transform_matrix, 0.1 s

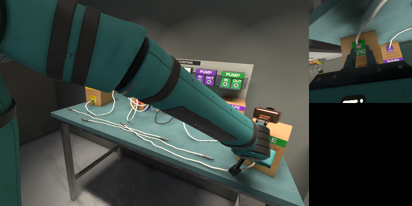R 575 -512 854, 69 -35 -63, 46 89 1, 26. Base. Camera 8 -289 1198, 91 26 -31, 30 -95 6
matrix: -0.555 0.457 0.695 0.575 0.290 0.889 -0.353 -0.512 -0.780 0.005 -0.626 0.854; gripper: 0.026
base: 0.000 0.000 0.000

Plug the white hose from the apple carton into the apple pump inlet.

matrix: -0.581 0.503 0.640 0.588 0.342 0.864 -0.369 -0.480 -0.738 0.005 -0.675 0.869
